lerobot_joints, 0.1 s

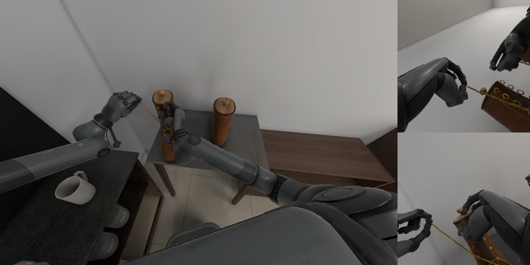R joints 17 26 -41 120 126 51 -42, 592 10 261, 78 62 -8, 59 -70 41, 3, tips 17 33 107, 25 60 109, 6 44 75, -13 41 67. L joints 59 72 -84 106 66 49 -13, 629 95 302, 70 -68 -21, 15 43 -89, 0, tips 16 -41 108, 24 -52 110, 6 -45 65, -13 -42 58. Torso joints 634. Base. Camera 125 -21 630, 62 -17 -76, -27 -96 0
{"right_j1.pos": 16.8, "right_j2.pos": 26.1, "right_j3.pos": -40.7, "right_j4.pos": 120.2, "right_j5.pos": 126.5, "right_j6.pos": 51.4, "right_j7.pos": -41.7, "right_grip.pos": 3, "right_thumb_x.pos": 17.3, "right_thumb_y.pos": 32.6, "right_thumb_z.pos": 107.4, "right_index_x.pos": 25.1, "right_index_y.pos": 60.1, "right_index_z.pos": 108.8, "right_middle_x.pos": 5.6, "right_middle_y.pos": 43.7, "right_middle_z.pos": 75.1, "right_ring_x.pos": -13.1, "right_ring_y.pos": 40.5, "right_ring_z.pos": 66.7, "left_j1.pos": 59.3, "left_j2.pos": 71.9, "left_j3.pos": -84.3, "left_j4.pos": 106.2, "left_j5.pos": 65.5, "left_j6.pos": 49.5, "left_j7.pos": -13.4, "left_grip.pos": 0, "left_thumb_x.pos": 16.5, "left_thumb_y.pos": -40.5, "left_thumb_z.pos": 108.4, "left_index_x.pos": 24.3, "left_index_y.pos": -51.9, "left_index_z.pos": 109.9, "left_middle_x.pos": 5.6, "left_middle_y.pos": -44.8, "left_middle_z.pos": 65.2, "left_ring_x.pos": -13.5, "left_ring_y.pos": -42.4, "left_ring_z.pos": 58.0, "t1.pos": 634.3, "forward.pos": 0.0, "left.pos": 0.0, "turn_left.pos": 0.0}

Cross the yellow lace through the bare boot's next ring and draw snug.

{"right_j1.pos": 17.9, "right_j2.pos": 26.0, "right_j3.pos": -39.3, "right_j4.pos": 119.6, "right_j5.pos": 127.4, "right_j6.pos": 46.4, "right_j7.pos": -35.5, "right_grip.pos": 3, "right_thumb_x.pos": 17.3, "right_thumb_y.pos": 32.5, "right_thumb_z.pos": 107.3, "right_index_x.pos": 25.0, "right_index_y.pos": 60.1, "right_index_z.pos": 108.7, "right_middle_x.pos": 5.6, "right_middle_y.pos": 43.7, "right_middle_z.pos": 75.3, "right_ring_x.pos": -13.2, "right_ring_y.pos": 40.6, "right_ring_z.pos": 66.7, "left_j1.pos": 62.6, "left_j2.pos": 73.5, "left_j3.pos": -84.8, "left_j4.pos": 105.0, "left_j5.pos": 58.9, "left_j6.pos": 50.5, "left_j7.pos": -12.9, "left_grip.pos": 0, "left_thumb_x.pos": 18.2, "left_thumb_y.pos": -45.7, "left_thumb_z.pos": 105.5, "left_index_x.pos": 24.3, "left_index_y.pos": -46.4, "left_index_z.pos": 106.5, "left_middle_x.pos": 5.6, "left_middle_y.pos": -44.8, "left_middle_z.pos": 65.6, "left_ring_x.pos": -13.3, "left_ring_y.pos": -41.9, "left_ring_z.pos": 58.3, "t1.pos": 636.5, "forward.pos": 0.1, "left.pos": 0.0, "turn_left.pos": 0.0}
